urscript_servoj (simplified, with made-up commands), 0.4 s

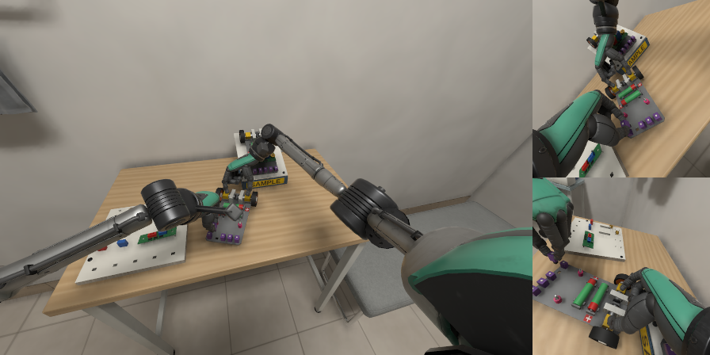R joints 60 25 -37 54 82 -83 -41, 582 -151 901, -29 17 -94, 52 86 0, 36, tips 16 11 124, 16 83 125, 6 43 75, -10 40 66, -21 39 59. L joints 69 28 -78 112 38 -74 53, 453 -47 930, 3 -1 -100, -88 48 -3, 1, tips 15 -36 124, 16 -59 125, 7 -45 62, -10 -42 56, -22 -42 51. Torso joints 280. Base. Head -24 34. Camera 117 -35 1346, 70 -34 -63, -41 -91 4
right: servoj([1.0469, 0.4300, -0.6375, 0.9454, 1.4366, -1.4507, -0.7173])
right: rq_move(158)
right: set_thumb([0.016, 0.011, 0.124])
right: set_index([0.016, 0.083, 0.125])
right: set_middle([0.006, 0.043, 0.075])
right: set_ring([-0.010, 0.040, 0.066])
right: set_little([-0.021, 0.039, 0.059])
left: servoj([1.2029, 0.4946, -1.3549, 1.9620, 0.6609, -1.2911, 0.9329])
left: rq_move(253)
left: set_thumb([0.015, -0.036, 0.124])
left: set_index([0.016, -0.059, 0.125])
left: set_middle([0.007, -0.045, 0.062])
left: set_ring([-0.010, -0.042, 0.056])
left: set_little([-0.022, -0.042, 0.051])
set_torso([0.280])
set_base([0.000, 0.000, 0.0000])
set_head([-0.4188, 0.6018])

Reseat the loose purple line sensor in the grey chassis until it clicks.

right: servoj([1.0334, 0.4261, -0.6339, 0.9301, 1.4415, -1.4377, -0.7416])
right: rq_move(160)
right: set_thumb([0.011, 0.013, 0.124])
right: set_index([0.015, 0.084, 0.125])
right: set_ring([-0.010, 0.041, 0.066])
left: servoj([1.1588, 0.4921, -1.3827, 1.9304, 0.6082, -1.2431, 0.9364])
left: rq_move(255)
left: set_thumb([0.018, -0.061, 0.114])
left: set_index([0.021, -0.035, 0.114])
left: set_ring([-0.010, -0.042, 0.057])
left: set_little([-0.022, -0.042, 0.050])
set_base([0.000, 0.000, -0.0003])
set_head([-0.4166, 0.6013])
